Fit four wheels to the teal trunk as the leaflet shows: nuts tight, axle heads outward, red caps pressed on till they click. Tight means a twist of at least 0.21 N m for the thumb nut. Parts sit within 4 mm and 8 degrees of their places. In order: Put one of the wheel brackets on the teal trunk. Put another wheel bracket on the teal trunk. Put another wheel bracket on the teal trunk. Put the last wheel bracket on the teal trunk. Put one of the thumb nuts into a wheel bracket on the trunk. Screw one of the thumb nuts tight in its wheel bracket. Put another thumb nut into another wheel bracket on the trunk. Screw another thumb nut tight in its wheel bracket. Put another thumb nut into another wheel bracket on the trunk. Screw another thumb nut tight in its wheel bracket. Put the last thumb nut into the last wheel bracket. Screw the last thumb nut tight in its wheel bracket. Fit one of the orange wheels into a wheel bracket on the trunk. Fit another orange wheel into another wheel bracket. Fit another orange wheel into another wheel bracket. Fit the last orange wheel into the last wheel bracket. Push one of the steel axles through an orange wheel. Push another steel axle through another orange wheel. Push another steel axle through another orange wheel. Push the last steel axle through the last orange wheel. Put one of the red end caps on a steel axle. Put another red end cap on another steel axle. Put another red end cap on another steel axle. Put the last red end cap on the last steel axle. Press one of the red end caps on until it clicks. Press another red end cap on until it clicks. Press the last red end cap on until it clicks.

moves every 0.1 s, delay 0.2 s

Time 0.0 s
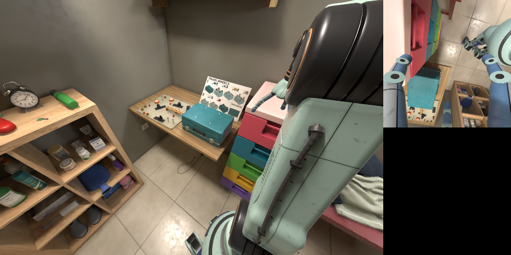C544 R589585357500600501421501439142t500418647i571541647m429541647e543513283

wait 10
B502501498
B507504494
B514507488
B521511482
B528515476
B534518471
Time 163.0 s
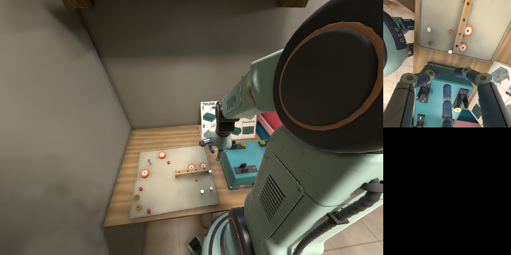C544 R529630335501600500510500600034t500475647i522512647m478513647e534511270

R451512480499464501500
R451513480499464502500
R451514479499465502500
R453515480499467501500
R452517480499467501500
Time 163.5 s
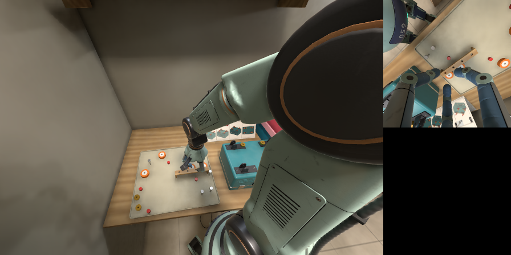C544 R502636323501600501445500583034t500475647i522512647m478513647e533511271

R453518481499469501500
R454519481499470501500
R453520481499472501500
R454522481499474501500
R454525480499475502500
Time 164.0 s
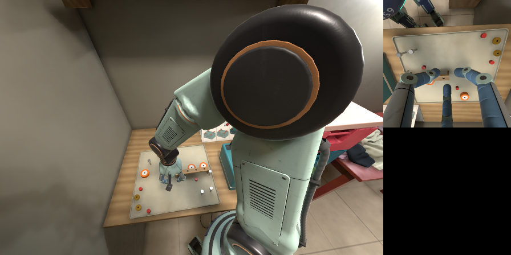C544 R477645312501600501407501537034t500475647i522512647m478513647e520515280

R456526481499477502500
R457527482500479501500
R458529482500481501500
R458531483499482501500
R462531484499485501500
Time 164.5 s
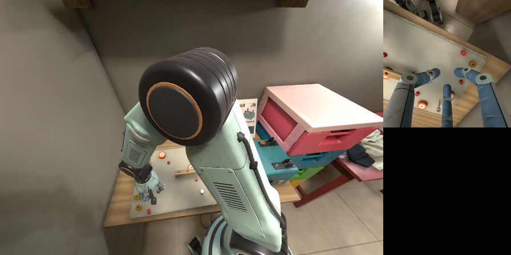C544 R452658302501600501400501492034t500475647i522512647m478513647e499524284

R467530486500487501500
R478525491500492501500
R489520495500496501500
R496512498
hold
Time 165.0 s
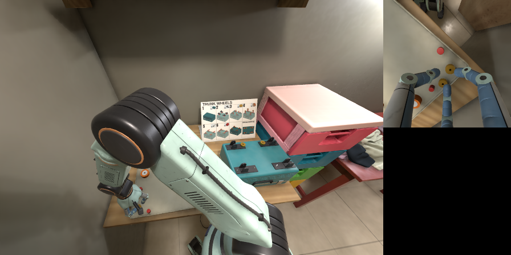C544 R434674294501600500406501467034t500475647i522512647m478513647e480538284

hold
hold
hold
R499507500
R499513500
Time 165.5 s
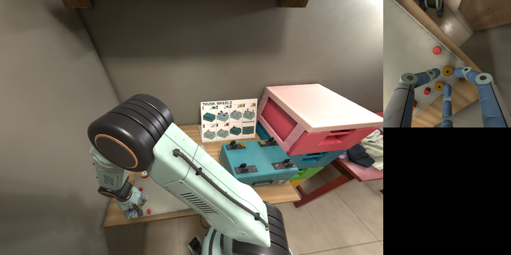C544 R433677293500600500406500465034t500475647i522512647m478513647e478540284

R499514500
R500512500
R500510501
R500509500
R500506500
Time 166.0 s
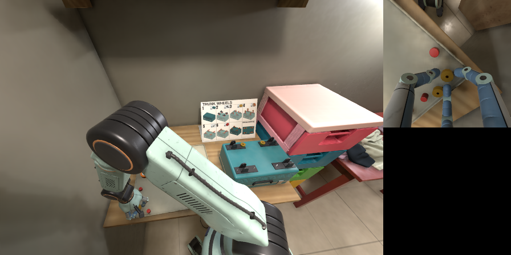C544 R433683293500600500406500465034t500475647i522512647m478513647e474544285

hold
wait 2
Rt500506500i495498500m505497500
hold
Rt500506500m505497500
Rt500506500i495498500m505497500
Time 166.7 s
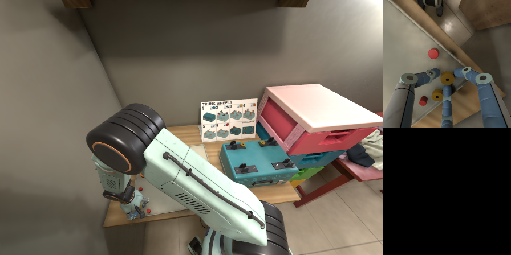C544 R433685293500600500406500465032t500476647i522512647m479512647e473546286

Rt500501500i498499500m501499500
Rt500506497i494496497m507496496
Rt500510494i488493493m513492492
Rt500514492i483490490m518489489
R500494500t500509496i488493494m512493494
R500484500
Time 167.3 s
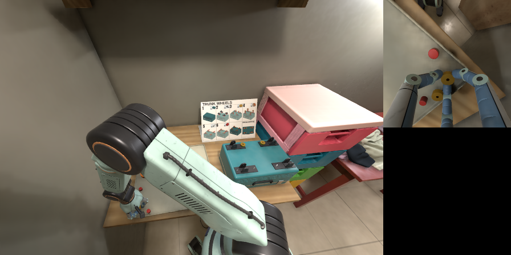C544 R433685293500600500406500465023t500481647i517510647m483510647e473546286

R506475503499499500500
R518469507
R525466514500499500500
R528463520t500510496i488493494m513494494
R528464524500499499500t500511495i486492493m514493493
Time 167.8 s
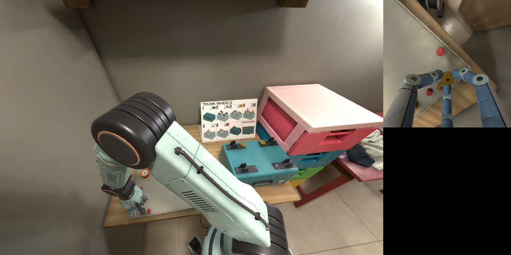C544 R436675295500600500407500464021t500482646i517510646m484509646e480538285

R527465528t500512494i485491492m516492492
R526467532t500513494i484490491
R526469534500499500500
R527471535500498500500m516492491
R528473534500497499500
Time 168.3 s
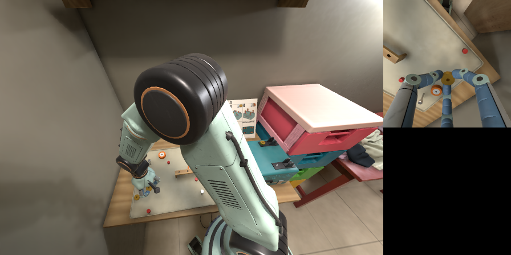C544 R450657307499600500407499463021t500482646i517510646m484509646e500524287

R530474535500497499500
R532476535500496499500
R535478532501495499500
R538480530501494499500
R541482527500493499500
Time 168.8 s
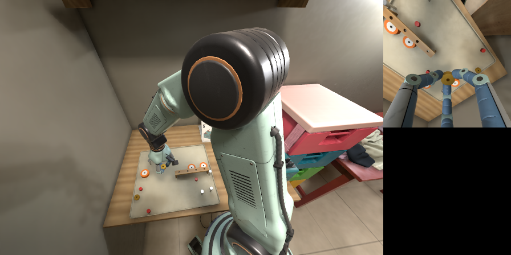C544 R466642326499600499409499459021t500483646i517509646m484509646e515518287

R543484524500493499500
R546486520501493499500
R548488515501493499500
R550489511500494500500
R552491506500495499500
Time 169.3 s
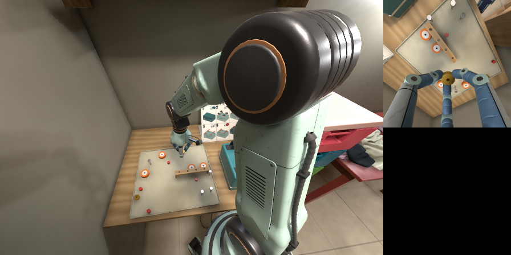C544 R491631342500600499415499447021t500483646i517509646m484509646e526515283

R553494501500496499500
R553496497500497499500
R552497494500498499500
R552498492
R552499489
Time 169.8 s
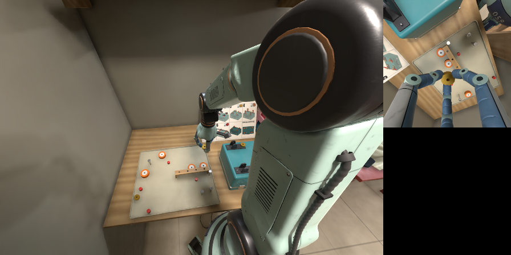C544 R519626345499600499420499439021t500483646i517509646m484509646e533512277

R552501486500501498500i483490490m516493492
R550503485500503499500
R550504483500504499500
R550505482500504498500
R549507481500504498500
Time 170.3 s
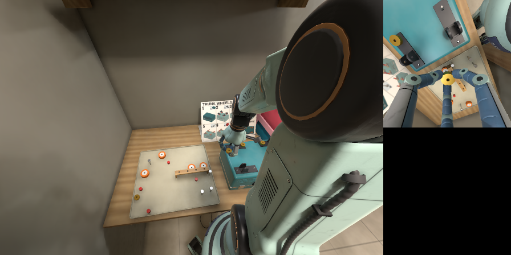C544 R545626339499600500420499440021t500483646i517509646m484509646e535511271

R548509483499503499500
R545512486499501499500
R534516490
R518518495500499499500
R505514499
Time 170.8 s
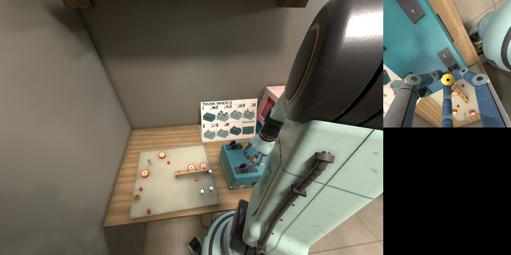C544 R574630329499600500417499445021t500483646i517509646m484510646e538511275

hold
R500502500t500510496i485492492m513494494
R500500500500500499500t500508497i487494494m511495496
R500500500
Rm511495495
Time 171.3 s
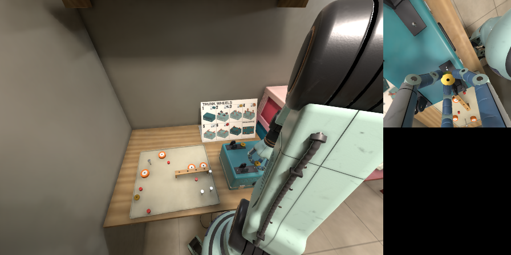C544 R579636328500600500417500444021t500482646i517509646m484510646e541512279

Rm512494494
hold
hold
R500501500
R501503500
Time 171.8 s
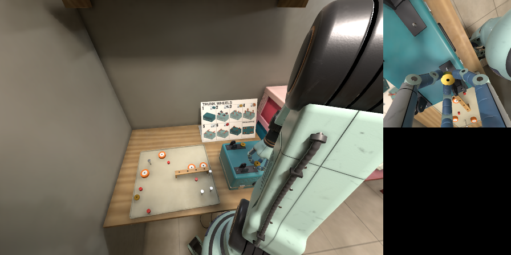C544 R579636328500600500417500444021t500482646i517510646m484510647e541512279

R501505500
R500505501
R500505501
R501505500i488492493m512495494
R501505500
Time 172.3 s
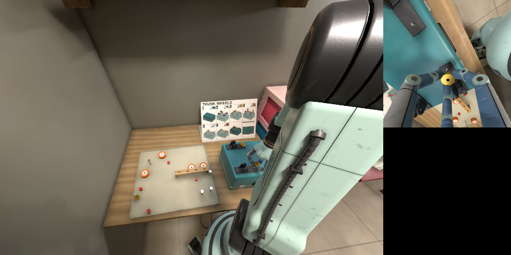C544 R579637328500600500417500444021t500482646i517510646m484510647e542512281

R500505500
R500506500
R500506500
R500505500
R500505500
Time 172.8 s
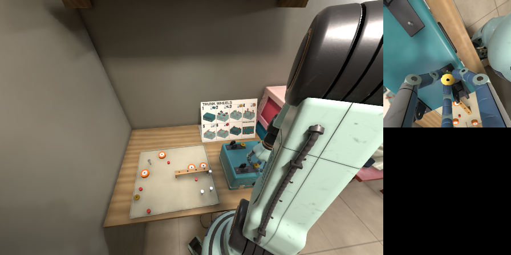C544 R579641328500600500417500444021t500482647i517509646m484510647e544513283

R500505500
R500505500
R500504500
hold
Rt500510496i486492493m513493494
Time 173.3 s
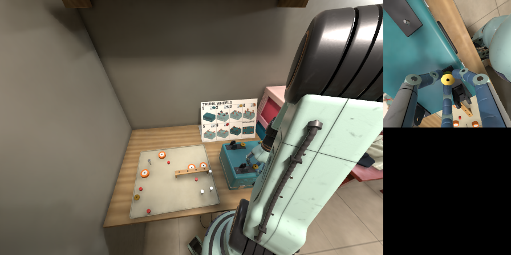C544 R579643328500600500417500444021t500482647i517509646m484510646e545514286

Rt500511495i484491492m515493493
Rt500512494i483491490m516492491
R500501500500504500500i483491491m516492492
R500501500500512500500
R500500499500524500500t500509496i485492493m514492494
R500500499500540500500t500511495i484491491m515491492
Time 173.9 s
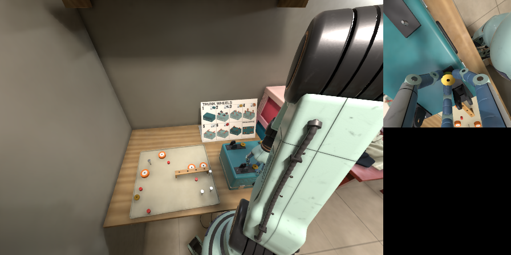C544 R579644328500600500414500448021t500483646i517510646m484510646e545514286

R500501500499550500500t500509496i486493493m513493494
R500501500499551500500t500510496i484492492m514492493
R500500500500552500500t500511495
R500500500500553499500
R500501501500553499500
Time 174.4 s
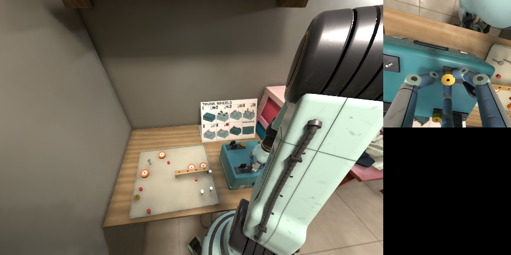C544 R579644328500600500404500527021t500482646i517509646m484510646e545514286

R500501501500552500500
R500500501500552500500
R500500501500552500500
R500501501500552500500
R501501502500553500500t501512495i482493491
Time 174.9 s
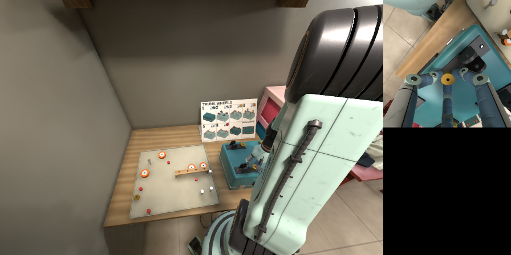C544 R579644328500600500471500596021t500482646i518509646m485509646e545514286

R501500502500552499500
R501500502500552499500
R501501502500552500500
R501500502501552500500
R501500502501552499500
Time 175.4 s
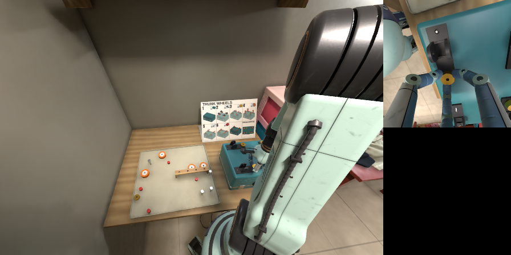C544 R579644328500600500566500575021t500481647i517509646m484509646e545514286

R502500502500552499500t501513494i484494492
R502500502500553499500
R502500502500553499500
R502500501500553499500
R502500501500553499500
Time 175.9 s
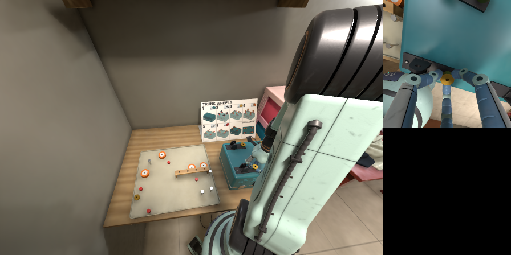C544 R579644328500600500599500486021t500481647i516509646m484508647e545514286

R502500501500552499500
R502500501501552499500
R502500500501552499500
R502500500500552500500t501512494i486492492m516494492
R502500500500553500500
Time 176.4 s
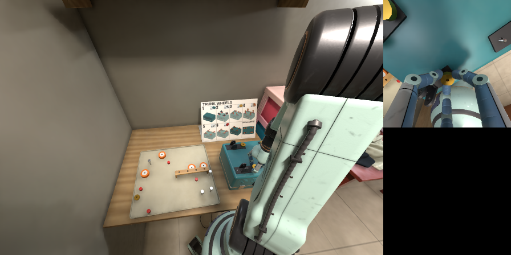C544 R579644328501600500550499413021t500482647i516510646m483509647e545514286

R502500500500552499500
R501500500500540499500
R501500500500519500500
hold
hold
